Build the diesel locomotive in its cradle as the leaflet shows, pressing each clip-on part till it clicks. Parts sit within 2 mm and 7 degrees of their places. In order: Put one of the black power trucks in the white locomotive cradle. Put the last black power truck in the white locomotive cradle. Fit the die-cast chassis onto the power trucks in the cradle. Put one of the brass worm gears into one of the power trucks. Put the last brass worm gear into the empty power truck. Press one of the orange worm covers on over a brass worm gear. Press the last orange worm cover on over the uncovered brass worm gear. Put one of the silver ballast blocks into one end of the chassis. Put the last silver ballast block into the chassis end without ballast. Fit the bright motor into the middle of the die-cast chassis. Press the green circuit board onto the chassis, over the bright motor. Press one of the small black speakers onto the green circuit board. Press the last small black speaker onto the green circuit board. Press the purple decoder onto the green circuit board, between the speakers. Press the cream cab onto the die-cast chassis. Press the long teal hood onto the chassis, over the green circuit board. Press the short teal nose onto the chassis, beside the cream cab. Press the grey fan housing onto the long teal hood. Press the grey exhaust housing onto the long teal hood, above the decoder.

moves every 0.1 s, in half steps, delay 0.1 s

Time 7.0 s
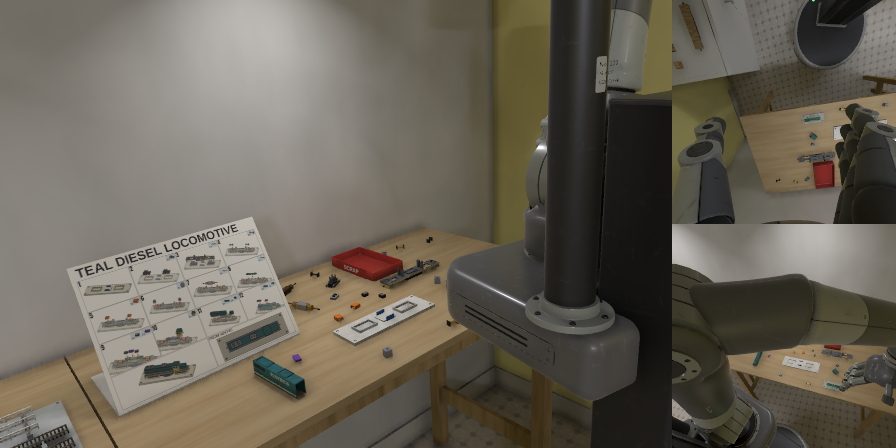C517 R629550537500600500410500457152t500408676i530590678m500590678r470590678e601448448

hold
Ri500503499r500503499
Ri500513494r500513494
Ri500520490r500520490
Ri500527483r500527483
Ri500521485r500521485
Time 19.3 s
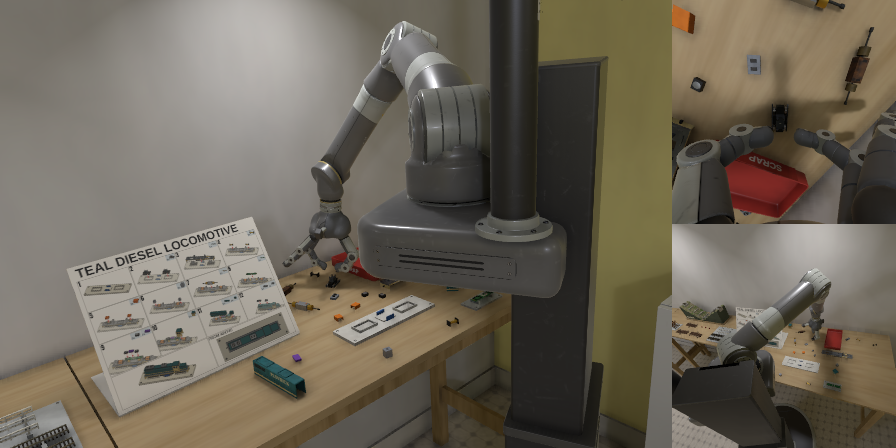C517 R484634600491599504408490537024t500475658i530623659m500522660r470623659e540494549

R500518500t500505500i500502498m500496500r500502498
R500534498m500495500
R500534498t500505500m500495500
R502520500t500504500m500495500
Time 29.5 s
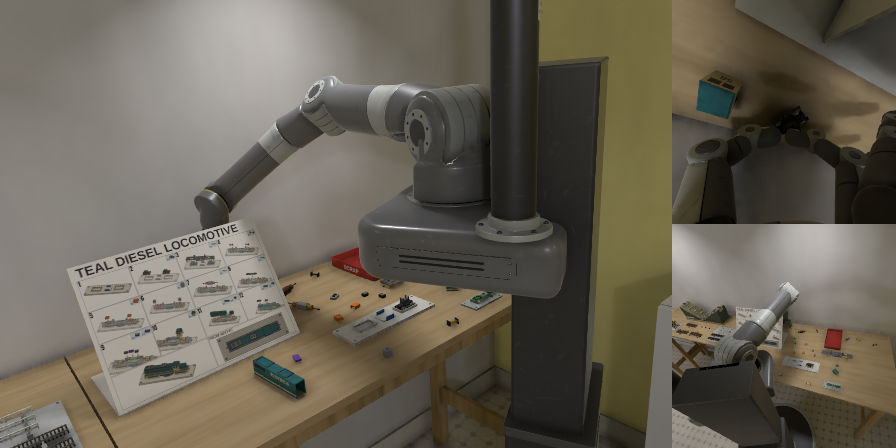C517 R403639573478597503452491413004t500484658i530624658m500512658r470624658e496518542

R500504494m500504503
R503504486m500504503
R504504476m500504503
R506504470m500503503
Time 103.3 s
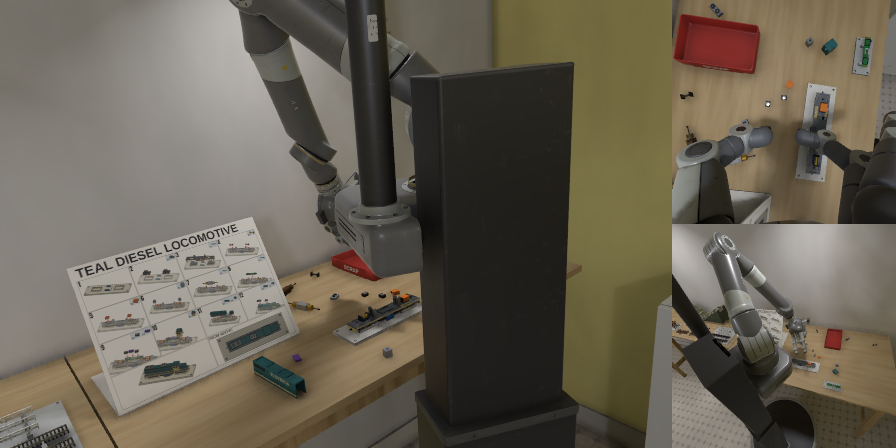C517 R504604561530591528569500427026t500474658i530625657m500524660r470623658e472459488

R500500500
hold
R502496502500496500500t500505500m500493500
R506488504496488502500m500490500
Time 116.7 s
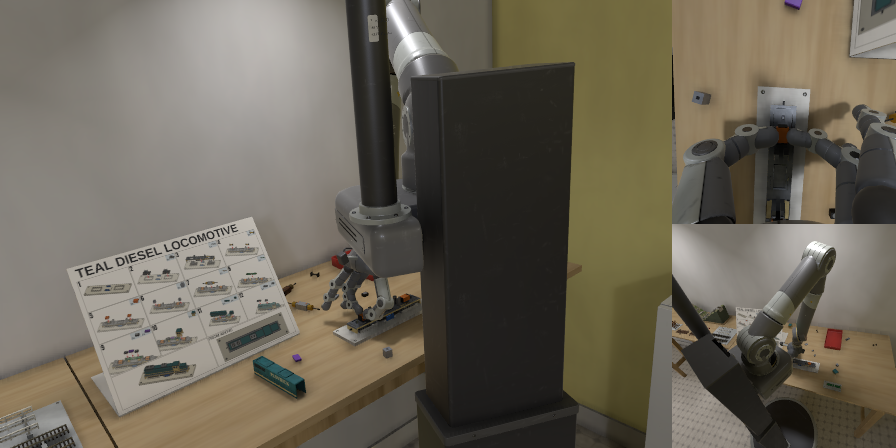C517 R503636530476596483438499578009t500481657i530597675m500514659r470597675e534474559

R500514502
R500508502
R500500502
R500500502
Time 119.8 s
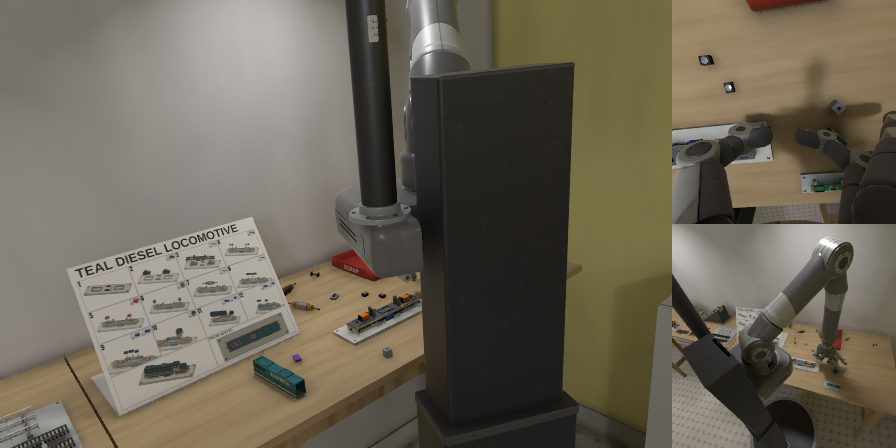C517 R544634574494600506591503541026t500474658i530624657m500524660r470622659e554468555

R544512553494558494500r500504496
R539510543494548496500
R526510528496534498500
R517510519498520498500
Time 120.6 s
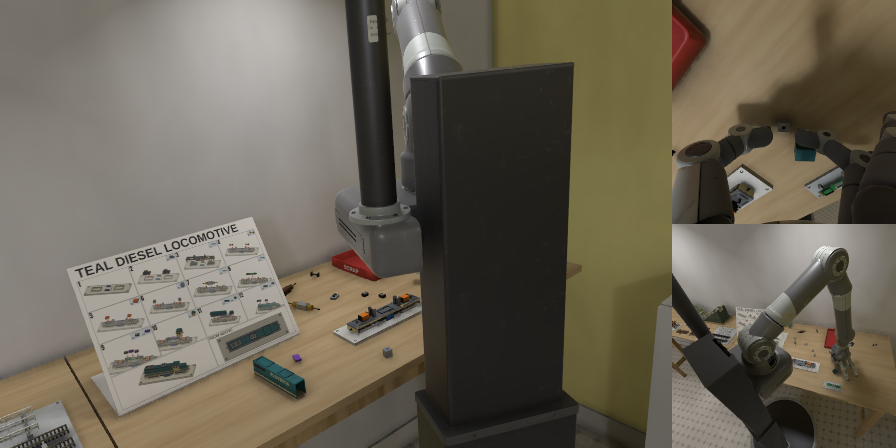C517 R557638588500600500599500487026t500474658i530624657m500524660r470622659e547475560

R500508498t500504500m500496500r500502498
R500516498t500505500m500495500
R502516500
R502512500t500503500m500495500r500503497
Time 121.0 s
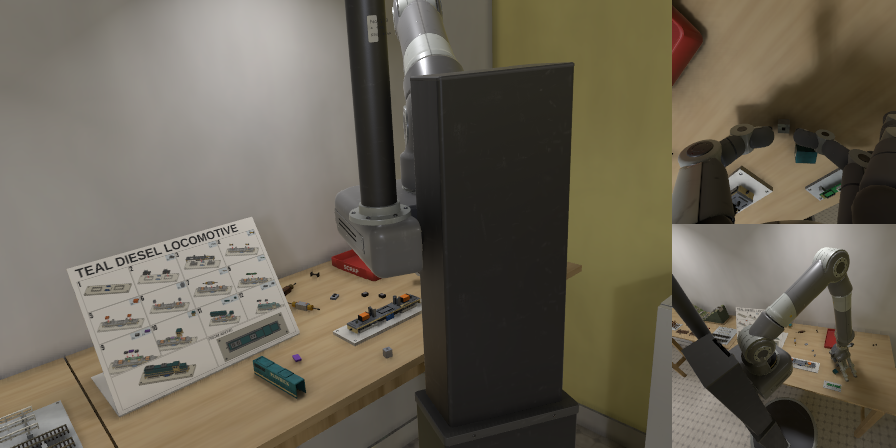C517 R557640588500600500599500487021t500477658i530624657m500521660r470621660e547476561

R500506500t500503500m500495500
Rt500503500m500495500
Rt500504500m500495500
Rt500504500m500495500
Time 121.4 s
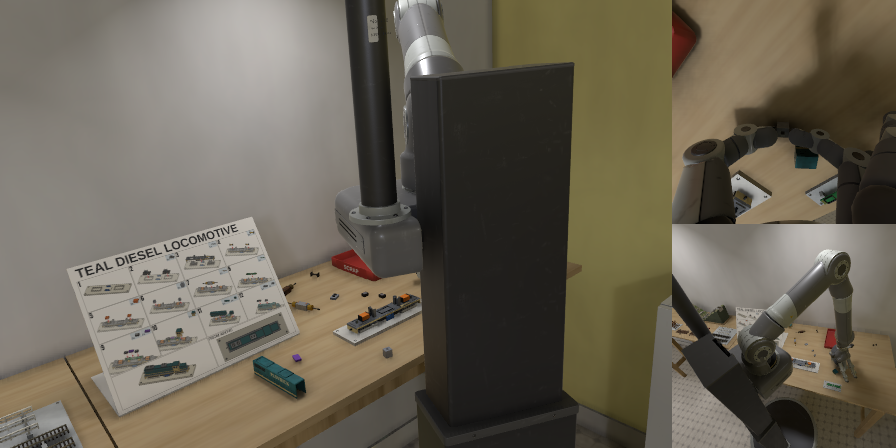C517 R557642588500600500599500487012t500480658i530624657m500515660r470620661e548478562

Rt500499500m500499500
Rt500501499i500499501m500496498r500503497
Rt500502498i500494505m500495497r500501499
Rt500504498i500493506m500495497r500499501
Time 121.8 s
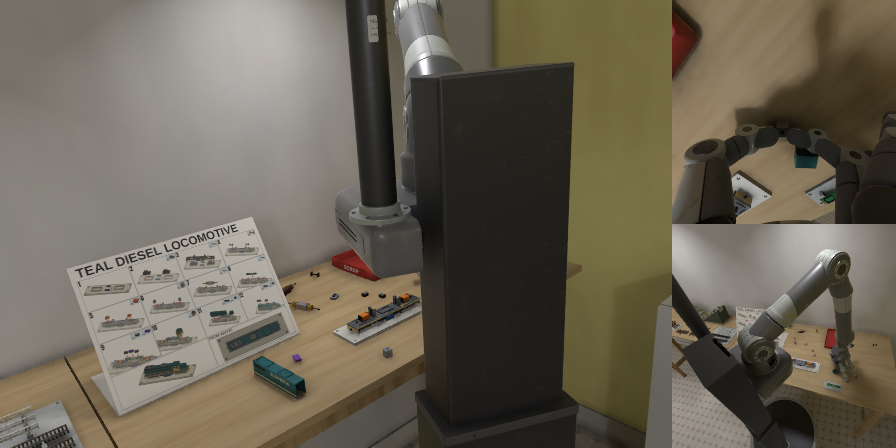C517 R557642588500600500599500487009t500481658i530624658m500513660r470620661e548478562

Ri500492506r500499501
Ri500492506m500494497r500498502
R500498500t500505498i500492506m500493497r500496503
R498486498t500505497i500492505m500492496r500496503
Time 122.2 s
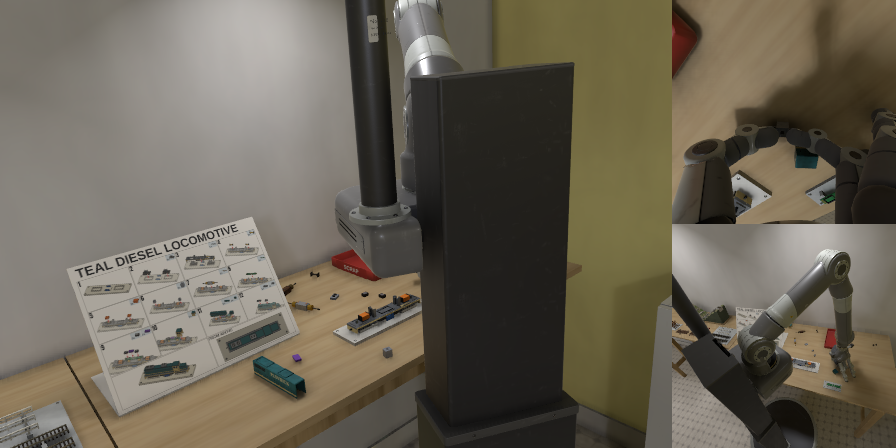C517 R557642588500600500599500487009t500481658i530614665m500513660r470617664e548478562

R496470494500504498500t500506497i500492505m500491496r500496503
R486460477500518498500i500493504m500490495r500494504
R469458454500532500500t500507497i500492505r500494504
R453460429500546502500t500507496i500492504r500495504
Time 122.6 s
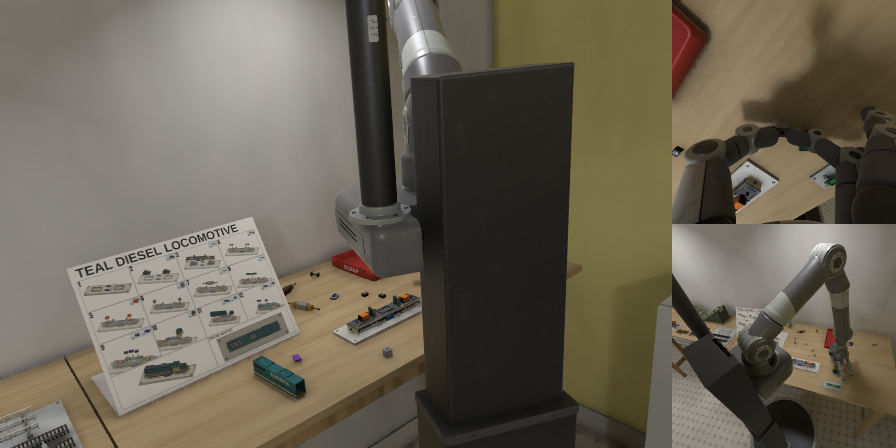C517 R555635585500600500598500478008t500481658i530605671m500513660r470611668e545472559

R442466410500554502500r500494503
R436476403500558500500i500496502
R438486408500556500500i500497502r500497502
R449498422498548500500i500497501r500494503
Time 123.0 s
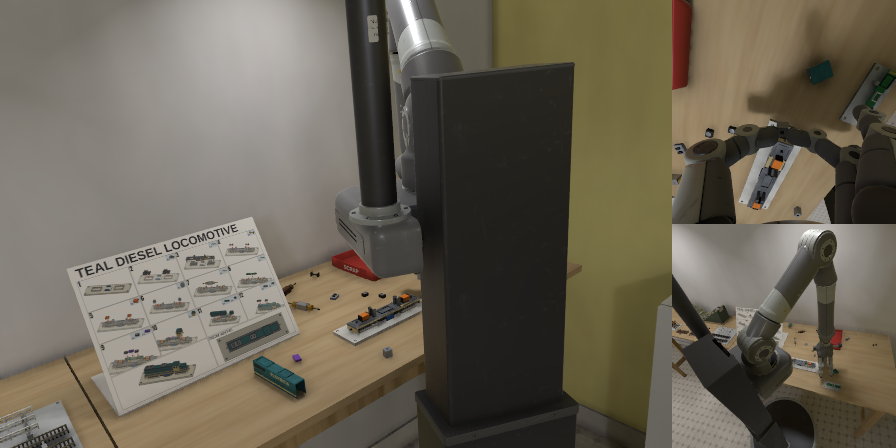C517 R542628565500600501580501440008t500481658i530598675m500513660r470604672e540462551

R462508439498540500500
R476518464500524502500r500497501e527518516
R489524483500512502500r500497501e527526522
R496516494e517518515
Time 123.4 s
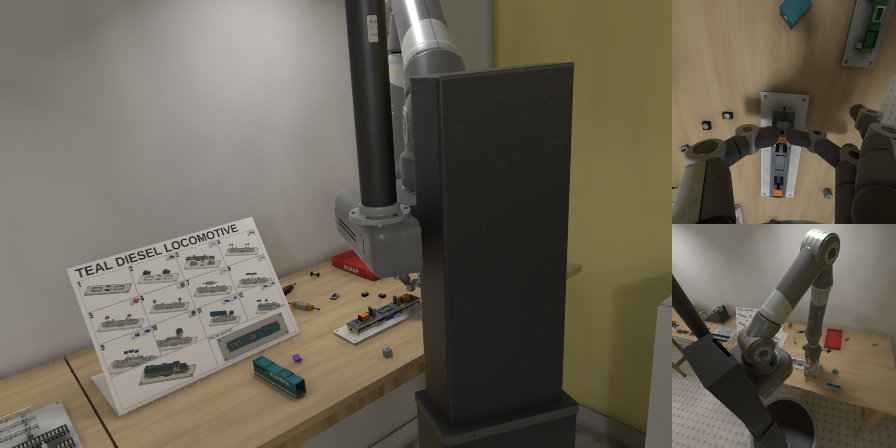C517 R535631554500600501563501422008t500481658i530595676m500513660r470599675e543462551

Rr500496502e508506505
hold
hold
R500502502
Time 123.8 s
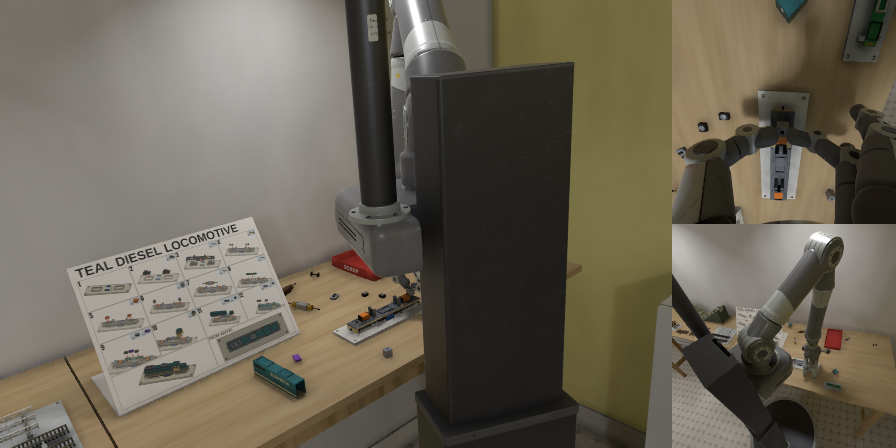C517 R534632553500600501562501421008t500481658i530595676m500513660r470595676e545465553

R500506502500498502500
R500510500
R502514498
R500514498
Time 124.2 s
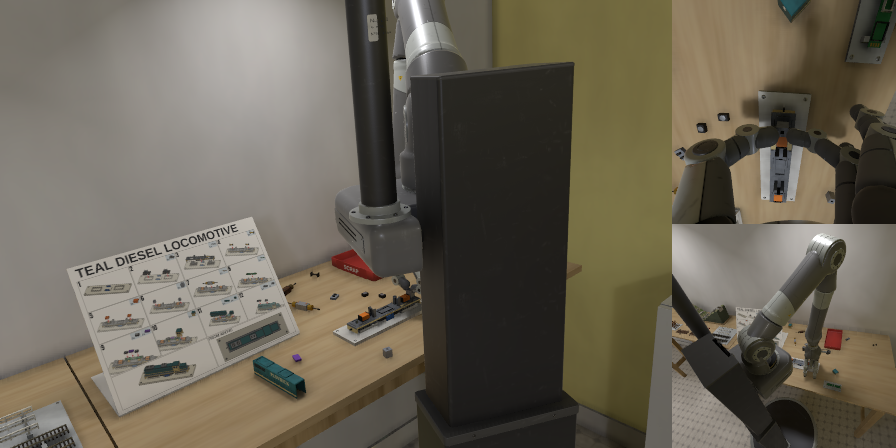C517 R534634554499600501562501422008t500481658i530595676m500513660r470595677e547466554

R498512500
R500506500
hold
R500504500
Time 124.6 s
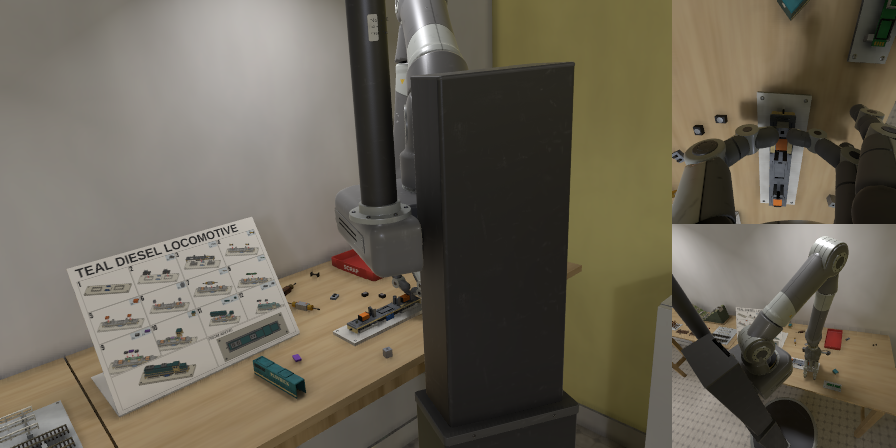C517 R534635554499600501562501422009t500481658i530595676m500513660r470595677e549468556

R500502500
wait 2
Rt500503499m500495498
R500500500t500500501m500499500
Rt500498500m500501500
R500498500t500497500m500503500
R500496500t500495500m500505500
R500492500t500493500i500511494m500509500r500511494
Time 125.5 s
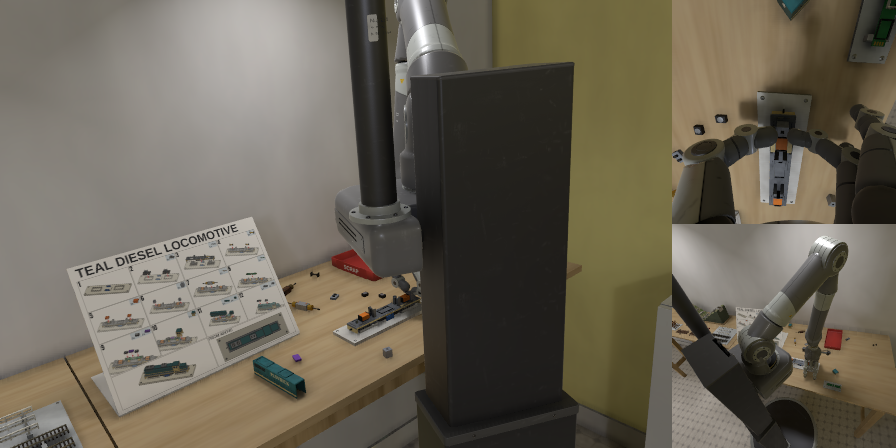C517 R534635554499600501562501422012t500479658i530595676m500515660r470595677e548468555

R500480500t500495500i500520489m500508500r500517491
R500466500r500519489
R500452502498500498500i500514491r500516489
R500442504496500498500i500512491r500512491
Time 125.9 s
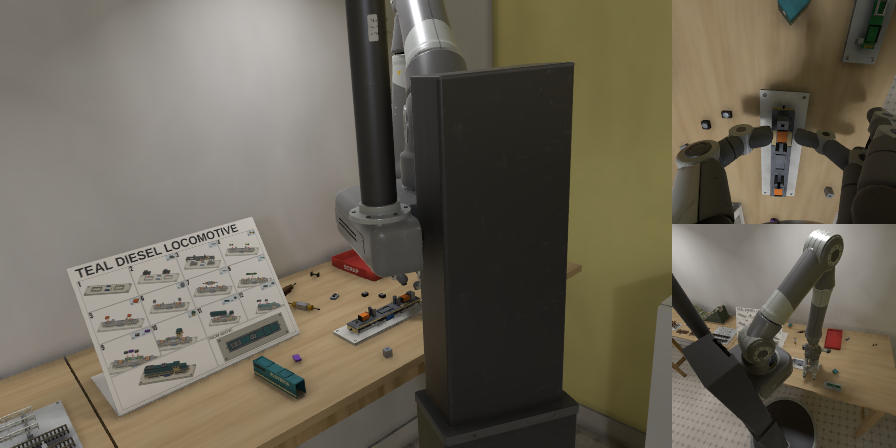C517 R535629553499600501562501422026t500474658i530613666m500523660r470613667e546463552

R496434506494500500500r500509492
R496428506494500500500i500506495r500506495e415444424
R496424506e439446422
R500418504494500498500r500504496e460448417
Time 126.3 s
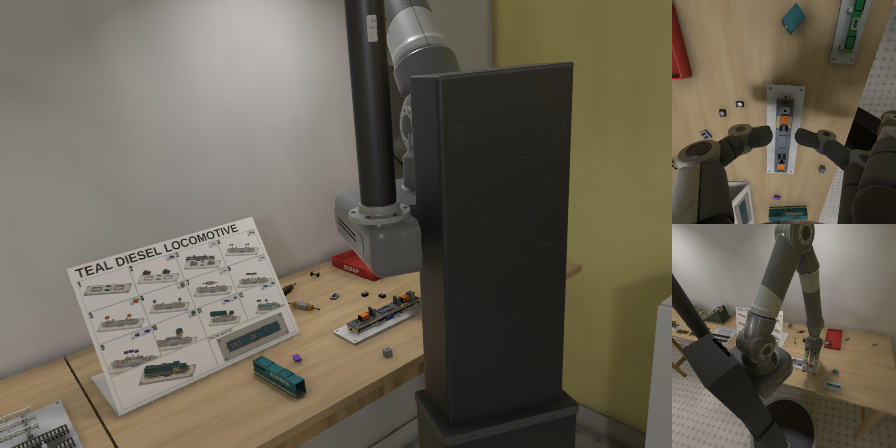C517 R534614555499600498562499422027t500474658i530623658m500524660r470622660e529450538

R502400504494498498500i500501499r500502498
R504384504
R502380500498500500500r500503497
R504384498500500500500
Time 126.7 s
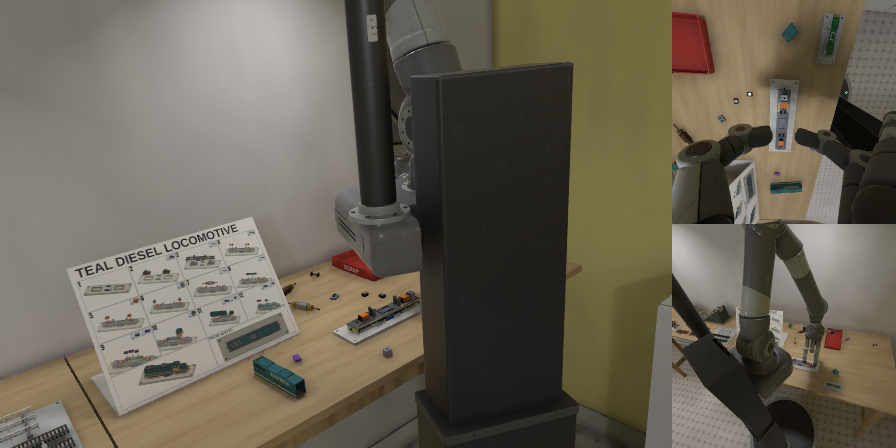C517 R534591555499600496563497422027t500474658i530625657m500524660r470622659e524437515

R506390498504500500500
R504394496504500500500
R503402492504500500500r500504496
R500410494504502498500
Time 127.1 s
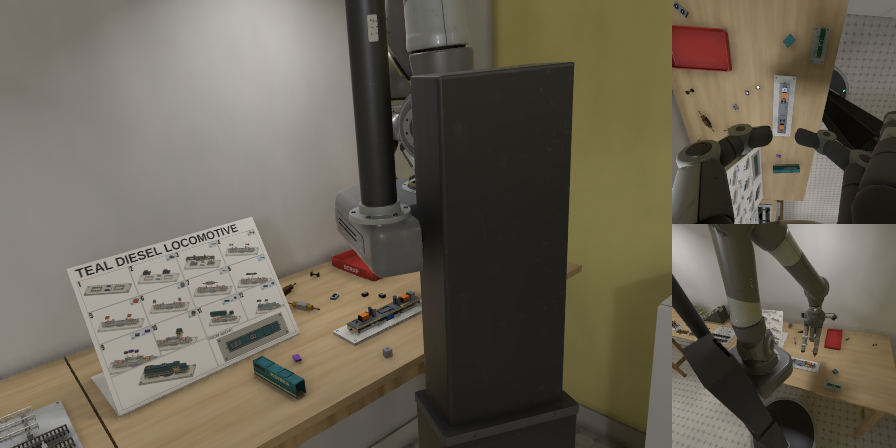C517 R534567554498600499563501422027t500474658i530625657m500524660r470622659e540428489

R500426498
R500446500
R498470500500500498500
hold
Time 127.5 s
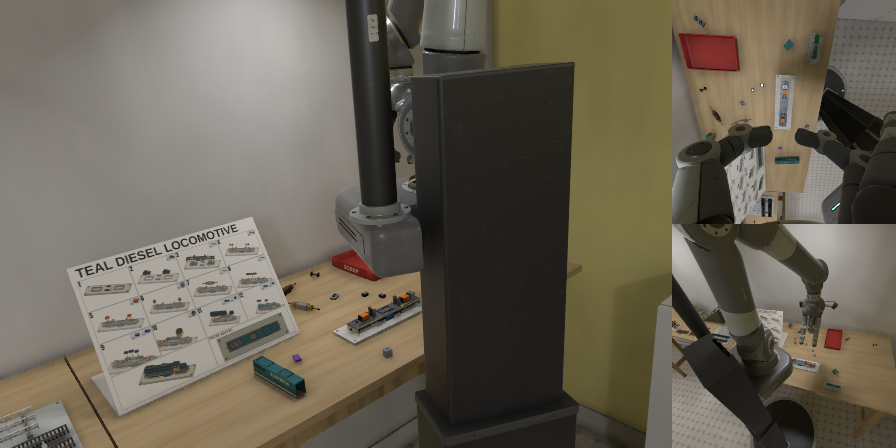C517 R534552554498600501562502422027t500474658i530625657m500524660r470622659e554427474

hold
R502500502
hold
B495500501
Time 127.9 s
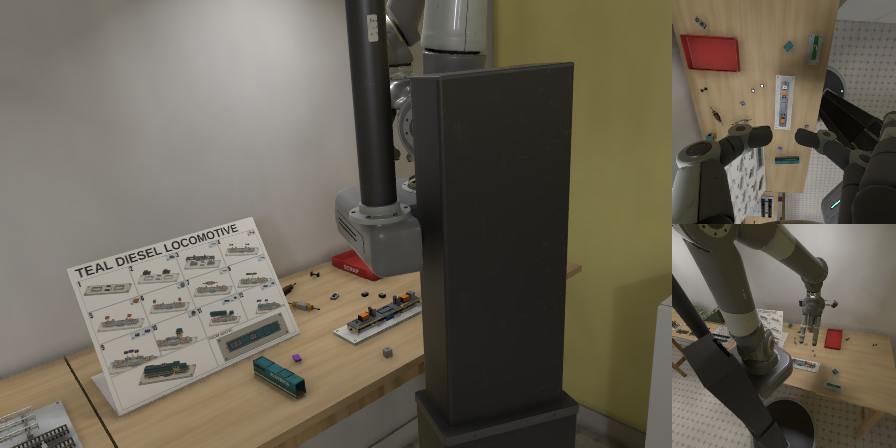C517 R534552554499600501562502422027t500474658i530625657m500524660r470622659e555427473

B481500502
B467500503
B460500504
B464500504
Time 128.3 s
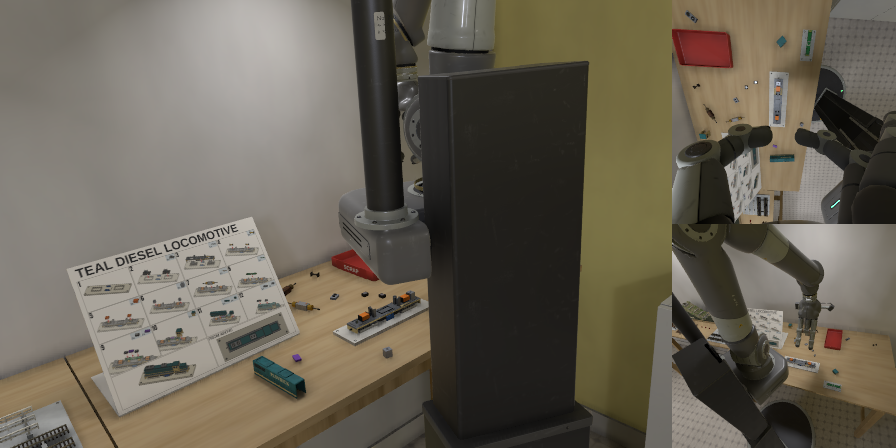C517 R536552544499600501562501422027t500474658i530625657m500524660r470622659e556427466

B477500503
R497502508 B492500505
B500500515
B501500532
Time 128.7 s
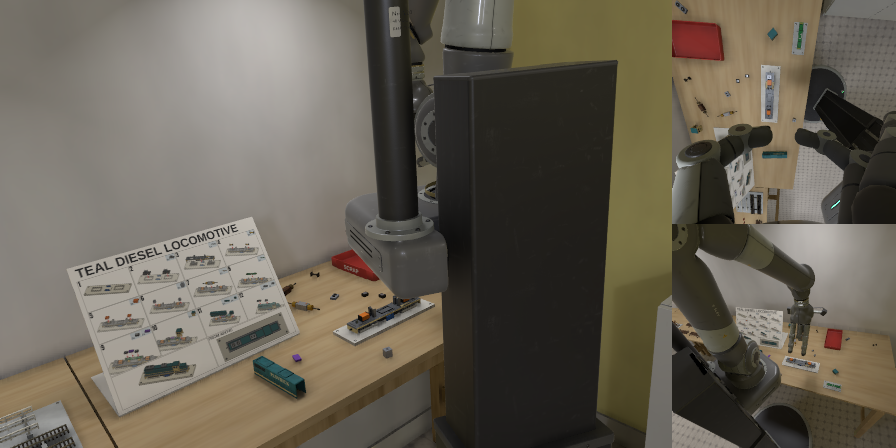C517 R537552536499600502564502423027t500474658i530625657m500524660r470622659e559427455

B500500547
R498500496 B500500558
R498500500 B500500563
B500500563
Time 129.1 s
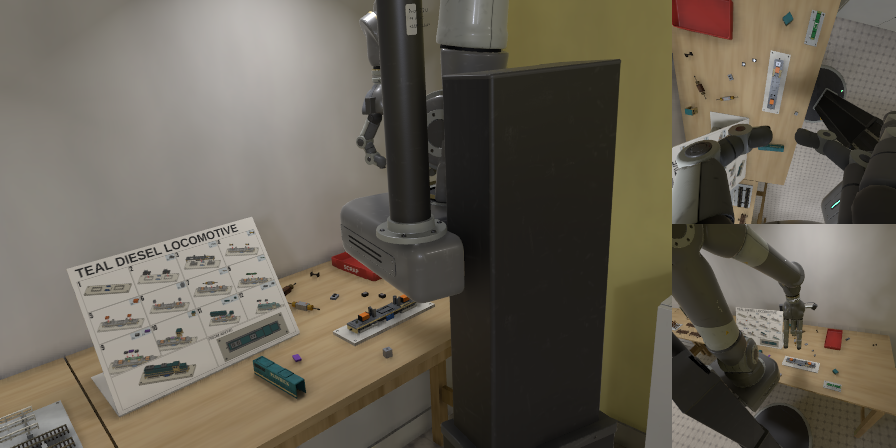C517 R523552532499600501575502433027t500474658i530625657m500524660r470622659e557427456

B500500556
B500500545
B500500529
hold
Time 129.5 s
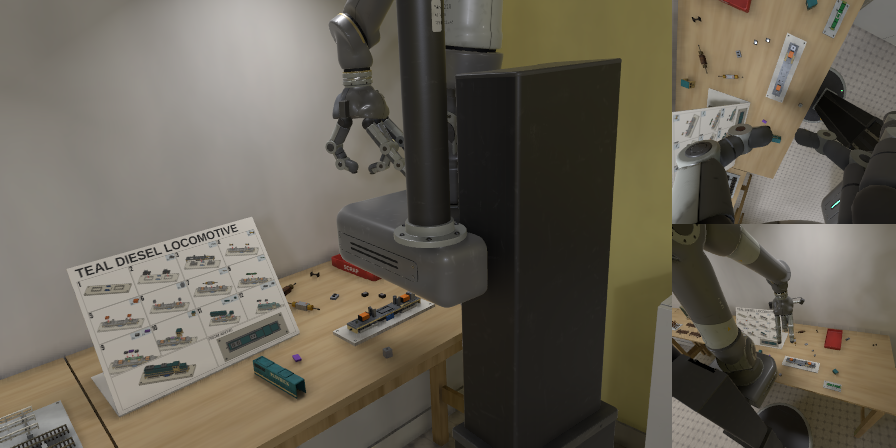C517 R509552527499600501584502446027t500474658i530625657m500524660r470622659e555427457

R502500502
hold
hold
hold
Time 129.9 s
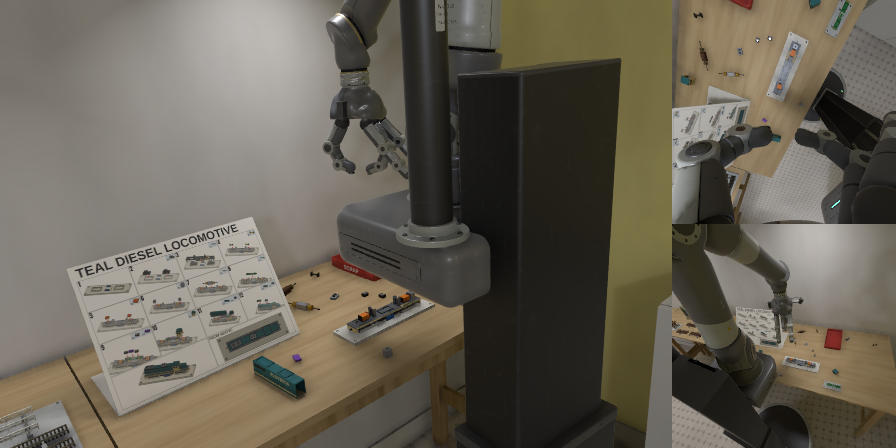C517 R509552527499600501585502447027t500474658i530625657m500524660r470622659e555427457

R489506491498492500500
R477514480496484502500
R462524469494476504500
R449534458492466503500
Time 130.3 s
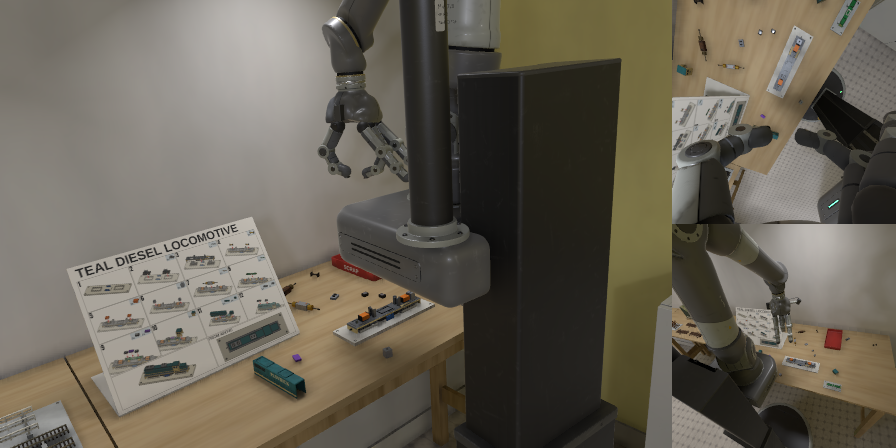C517 R505554524498600499589501454027t500474658i530625657m500524660r470622659e553427458

R441552448490452503500
R442570442486444503500
R456586447482446501500
R473598454482450499500
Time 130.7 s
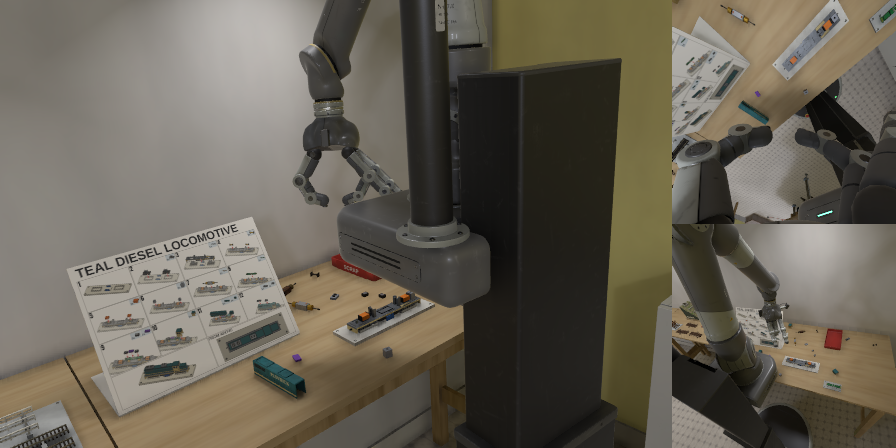C517 R493567512499599489599500489027t500474658i530625657m500524660r470622659e539427464

R494604466484454499500e376532558
R512610473484460499500e387544570
R527612480486466499500e398556579
R537614484490470497500e412564586
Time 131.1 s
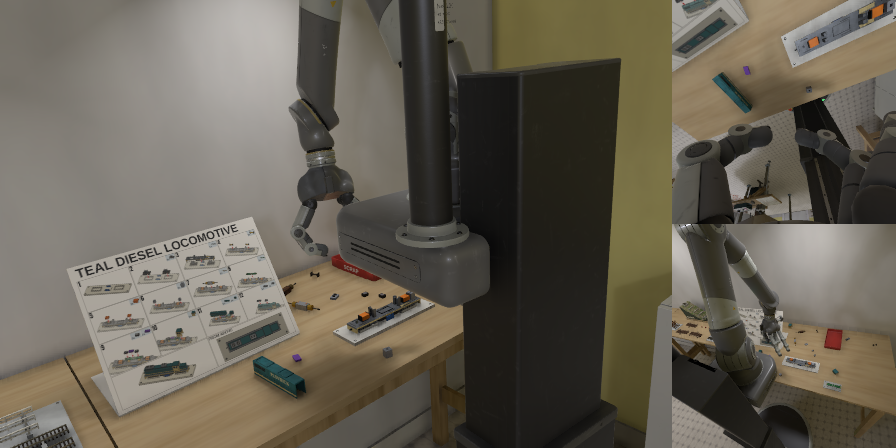C517 R493590504508597477597498523027t500474658i530625657m500524660r470622659e510434476

R545614487492474499500e431570596
R551612489494478500500e449578603
R555606490498480502500
R555602490500482502500
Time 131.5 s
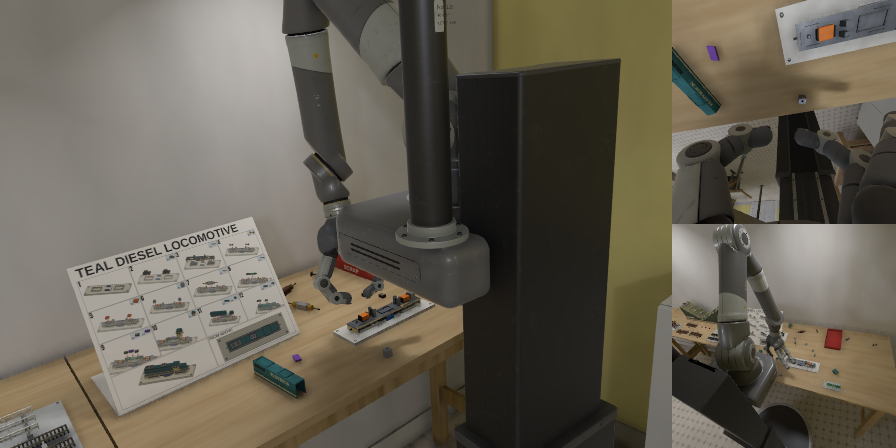C517 R503616502514595473591498542027t500474658i530625657m500524660r470622659e494450497

R551590491500484502500
R543574493502488504500
R530556496502492502500
R520538497502496502500
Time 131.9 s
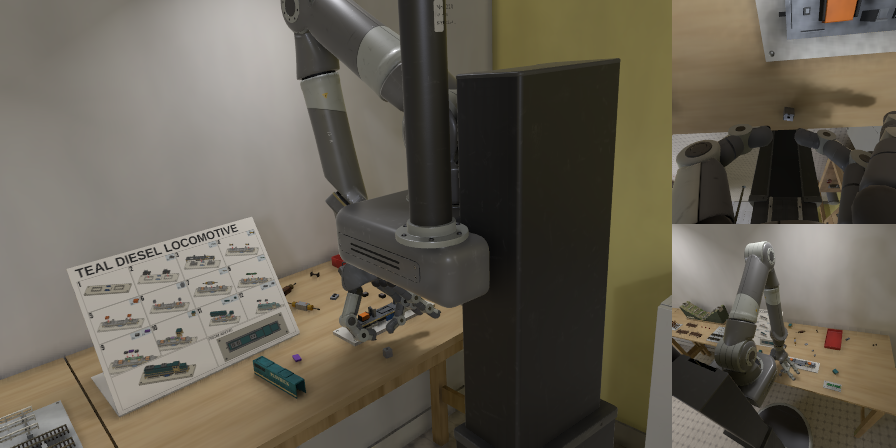C517 R513634500516595474586500552027t500474658i530625657m500524660r470622659e493468519

R508520499502498502500
hold
R502500500
hold
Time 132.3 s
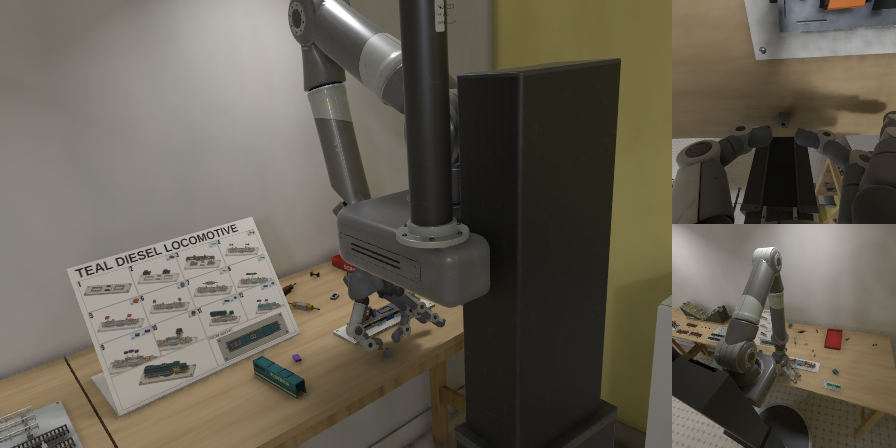C517 R515638500515596475585500553027t500474658i530625657m500524660r470622659e495474525

Rt500503500m500497500r500503497
R500508500t500505500m500495500
R500516500m500495500
R500516500t500504500m500495500r500503497
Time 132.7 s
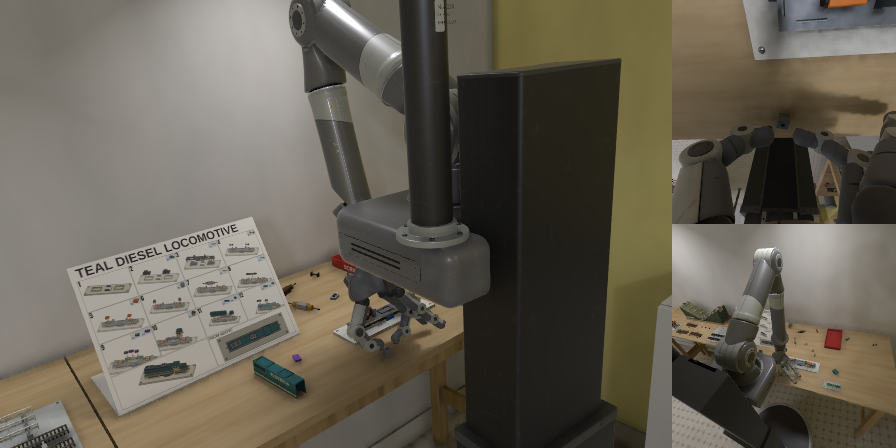C517 R515639500515596475585500553020t500477658i530625657m500520660r470621660e495475526

R500512500t500504500m500495500
Rm500495500
R500502500t500504499m500495500
Rt500504499m500495500
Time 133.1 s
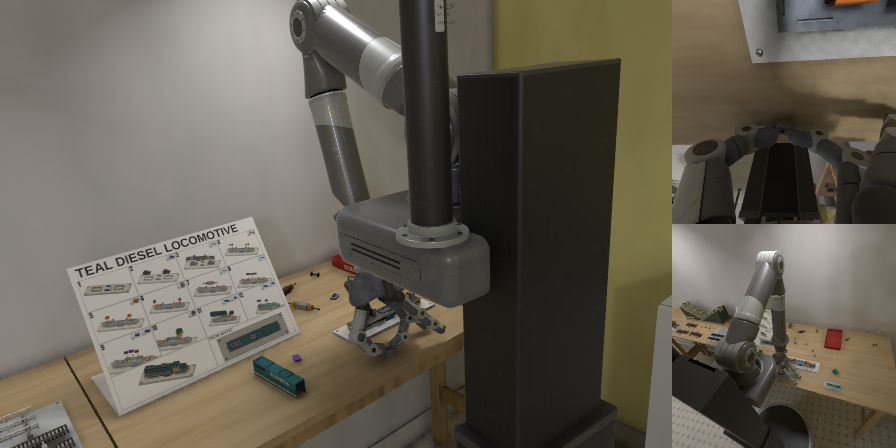C517 R515642500515596475585500553011t500480659i530625657m500515660r470621661e495478528

Rt500500499m500499499
Rt500502498i500497503m500495497r500502498
Rt500503497i500493506m500494496r500499501
Rt500504498i500493506m500494497r500497503
Ri500493506m500494497r500496503
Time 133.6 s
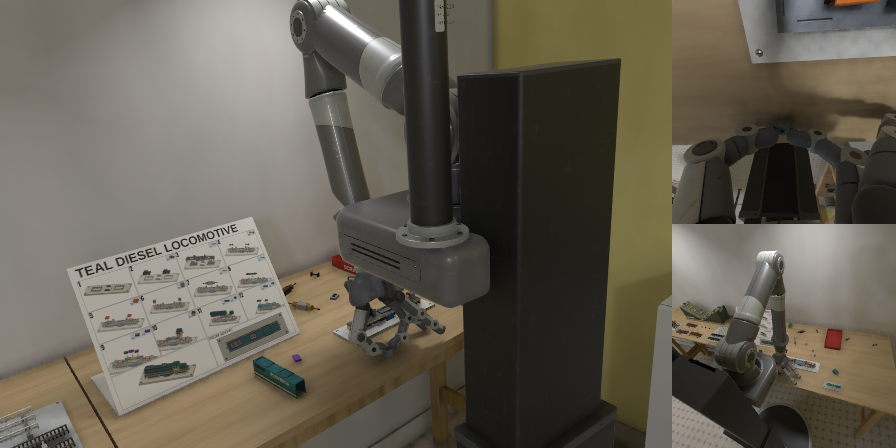C517 R515642500515596475585500553009t500481658i530622659m500513660r470619662e495478528

Rt500505498i500492506m500493497r500496503
Rm500492497r500495504
Rt500506497m500491496r500493505
R500490502500496498500i500493504m500490495
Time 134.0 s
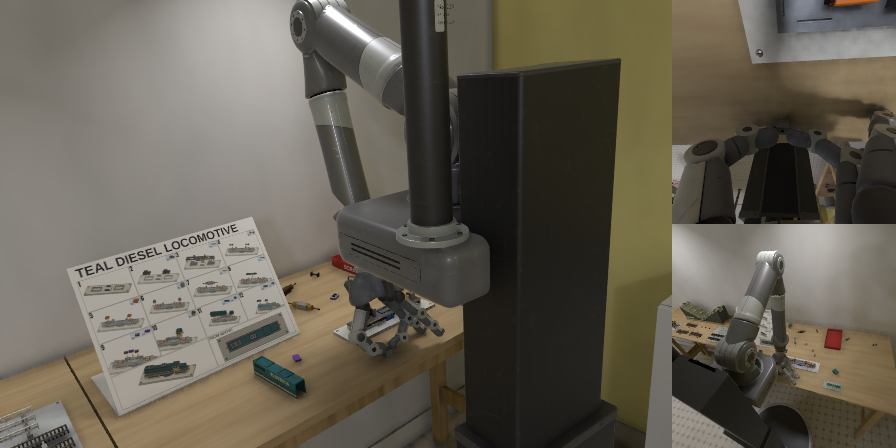C517 R515642500515596475585500553009t500481658i530614666m500513660r470615665e495478528

R498478506500490498500t500507497i500492505
R493466514500476500500t500506497i500492505m500491496r500496502
R491456521500460500500t500504498i500492505m500494497r500496503
R486448533502444498500i500493504m500493497r500495503
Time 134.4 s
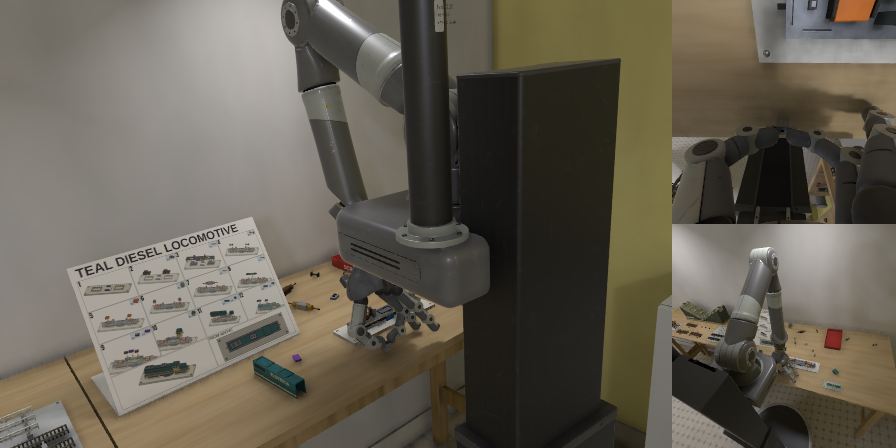C517 R514637501518596477579499561008t500481658i530606671m500513660r470608670e491473521

R481444539502430498500t500505497m500492496
R477454543502424498500t500506497m500491495r500501499
R475468544500422498500i500498501m500490495
R473486544498422498500m500490494
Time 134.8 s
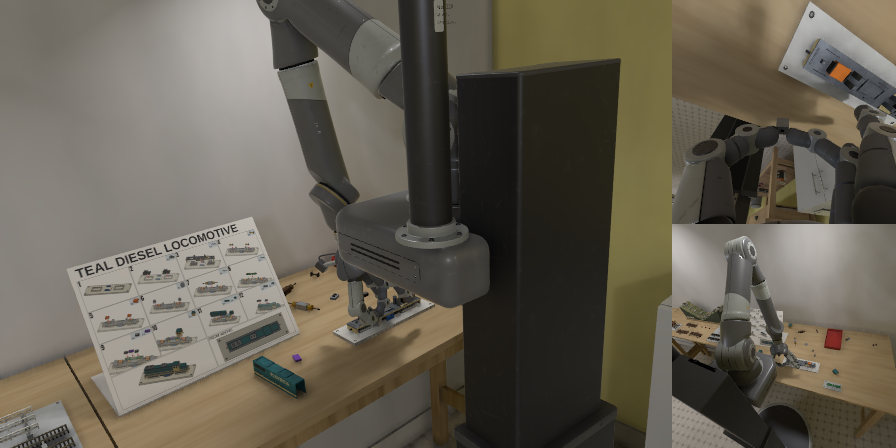C517 R511626510526596490541498591008t500481658i530600675m500513660r470599676e483462502

R471502542498422498500i500498501
R471514540498422498500t500507496
R471522542498424498500
R477524539500432500500
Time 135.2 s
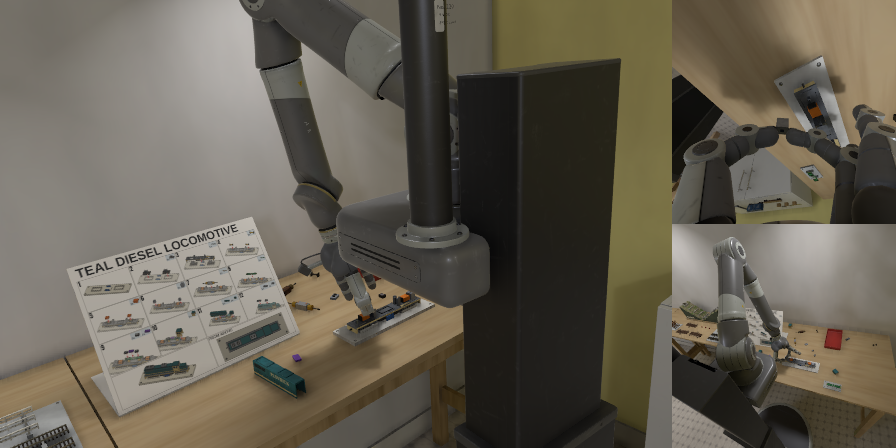C517 R505625519528596505482500598008t500481659i530598675m500513660r470603674e477463494

R482524533500442500500
R486522523500458500500
R491518513500474500500
R497510508502488500500
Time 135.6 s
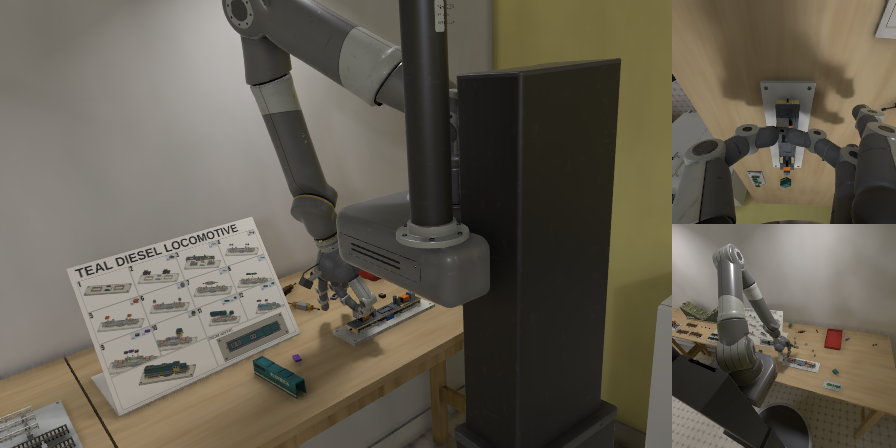C517 R500631527524596516441502581008t500481658i530598676m500513660r470603674e471469493

hold
Rt500505497i500499500m500493496
Rt500503498m500495498
Ri500501499r500507495
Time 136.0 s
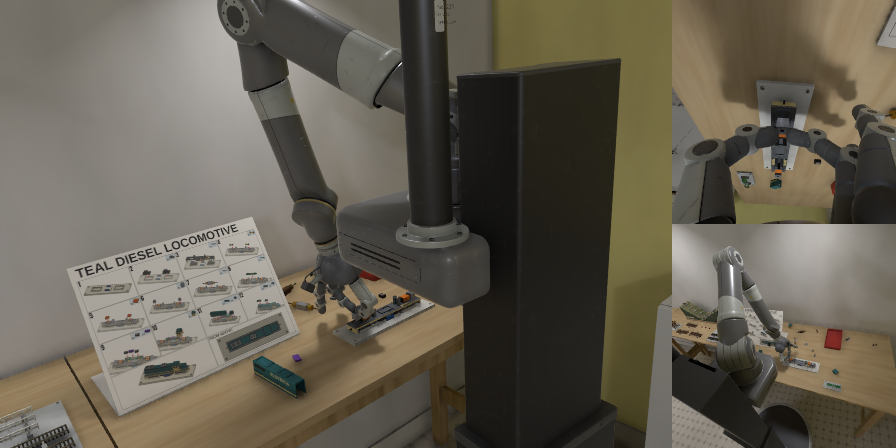C517 R500632528523596518437501578008t500481658i530597676m500513660r470603674e469471492

R500508500i500503498r500508495
R502518500498500502500i500504498m500495497r500509494
R500518500
R502512502i500503498
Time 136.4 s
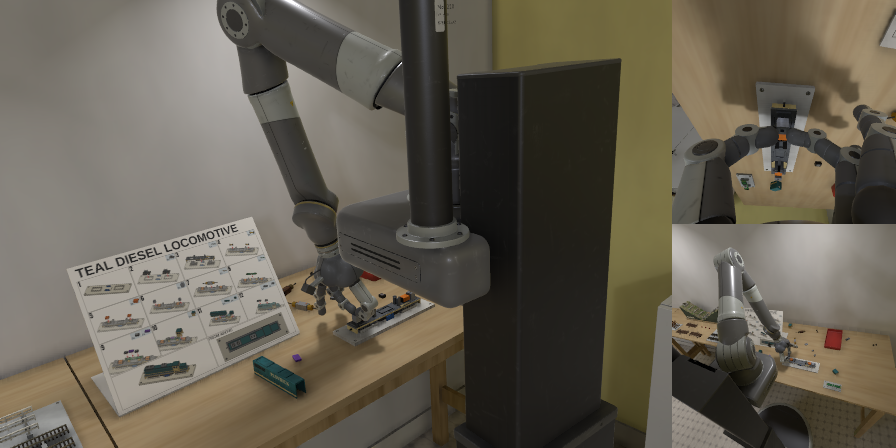C517 R500634528523596517437501578008t500481658i530599674m500513660r470607671e469473493

R502506500
Rt500504498i500501500m500494497
Ri500498501m500493497r500502498
R500502500t500505498i500495502m500492497r500501499
